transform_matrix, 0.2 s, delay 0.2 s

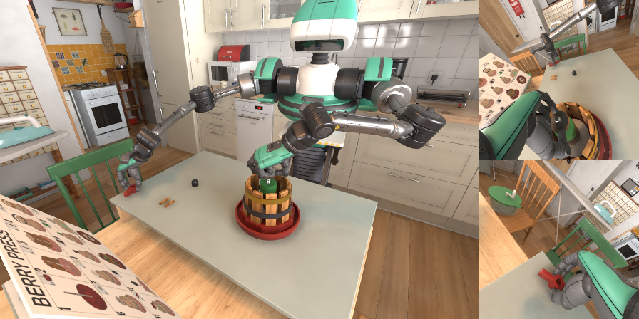R 577 -544 130, 0 0 -100, 19 -98 0, 26, tips 15 26 125, 24 67 126, 6 67 126, -10 40 66, -21 40 59. L 509 -39 262, -24 -7 -97, -26 97 0, 21, tips 17 -22 106, 17 -71 108, 6 -45 65, -10 -42 58, -22 -41 52. Base. Camera 1035 132 595, -80 -39 -45, -43 90 -3
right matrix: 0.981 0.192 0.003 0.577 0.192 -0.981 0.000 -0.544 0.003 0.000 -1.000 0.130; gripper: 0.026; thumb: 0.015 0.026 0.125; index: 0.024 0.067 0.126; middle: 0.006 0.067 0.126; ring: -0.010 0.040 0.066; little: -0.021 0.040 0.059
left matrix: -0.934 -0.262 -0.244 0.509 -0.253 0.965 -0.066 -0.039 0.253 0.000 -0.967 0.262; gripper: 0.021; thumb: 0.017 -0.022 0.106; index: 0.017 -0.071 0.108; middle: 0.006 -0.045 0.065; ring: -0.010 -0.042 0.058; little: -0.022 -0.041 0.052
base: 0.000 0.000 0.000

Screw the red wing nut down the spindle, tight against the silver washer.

right matrix: 0.981 0.192 0.004 0.577 0.192 -0.981 0.000 -0.544 0.004 0.000 -1.000 0.130; gripper: 0.005; thumb: 0.017 0.045 0.119; index: 0.022 0.055 0.123; middle: 0.006 0.056 0.122; ring: -0.010 0.040 0.063; little: -0.021 0.040 0.057
left matrix: -0.910 -0.260 -0.323 0.508 -0.246 0.965 -0.086 -0.039 0.335 0.002 -0.942 0.242; gripper: 0.006; thumb: 0.016 -0.023 0.105; index: 0.017 -0.066 0.106
